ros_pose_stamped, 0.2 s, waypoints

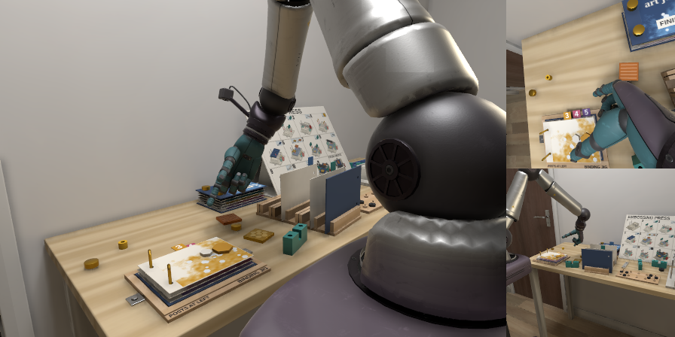R 496 -91 117, -22 80 -56, 71 -27 -66, 71, tips 15 -12 123, 16 106 124, 6 44 75, -10 40 66, -22 39 59. Base. Camera -23 296 298, 71 -67 -21, -69 -72 -3
pose: {position: {x: 0.4964, y: -0.0907, z: 0.1168}, orientation: {x: -0.792, y: -0.394, z: -0.090, w: 0.459}}
gripper: {position: 0.0714}
thumb: {thumb_x: 0.0146, thumb_y: -0.0117, thumb_z: 0.1231}
index: {index_x: 0.0157, index_y: 0.1058, index_z: 0.1236}
middle: {middle_x: 0.0059, middle_y: 0.0437, middle_z: 0.0748}
ring: {ring_x: -0.0099, ring_y: 0.0402, ring_z: 0.0656}
little: {little_x: -0.0216, little_y: 0.0392, little_z: 0.0590}
base: {forward: 0.0000, left: 0.0000, turn_left: 0.000}

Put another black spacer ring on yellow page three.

pose: {position: {x: 0.4969, y: -0.1037, z: 0.1277}, orientation: {x: -0.792, y: -0.408, z: -0.085, w: 0.446}}
gripper: {position: 0.0497}
thumb: {thumb_x: 0.0146, thumb_y: 0.0033, thumb_z: 0.1241}
index: {index_x: 0.0147, index_y: 0.0888, index_z: 0.1231}
middle: {middle_x: 0.0058, middle_y: 0.0438, middle_z: 0.0746}
ring: {ring_x: -0.0099, ring_y: 0.0407, ring_z: 0.0651}
little: {little_x: -0.0214, little_y: 0.0392, little_z: 0.0591}
base: {forward: -0.0001, left: -0.0002, turn_left: 0.000}
